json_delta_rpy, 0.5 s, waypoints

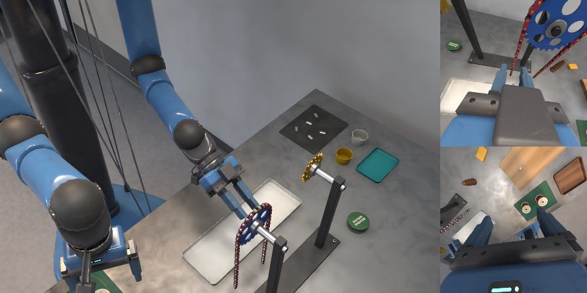R 678 -215 295, 2 0 -100, -38 -92 -1, 94. L 661 140 181, 86 10 -50, 12 -99 0, 30. Camera 1093 -289 1032, -54 43 -73, 63 78 0

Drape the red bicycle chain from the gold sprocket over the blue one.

{"right": {"position": {"x": -0.1, "y": -0.1, "z": 0.1}, "rotation": {"roll": 0.0, "pitch": -0.1, "yaw": 0.0}}, "left": {"position": {"x": -64.5, "y": -8.0, "z": 56.8}, "rotation": {"roll": -0.5, "pitch": 4.0, "yaw": -0.2}, "grip": 1.00}}
